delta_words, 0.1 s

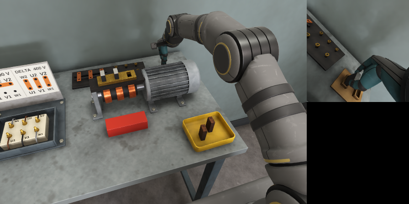R 33 489 708, -1 100 0, -26 0 97, 11, tips 13 21 104, 13 54 105, 6 36 56. Base. Camera 1356, -1 72 69, 100 1 0

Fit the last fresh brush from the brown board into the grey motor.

R up 42 near 1 close 11t501511497i502490497m500500499 B500500500
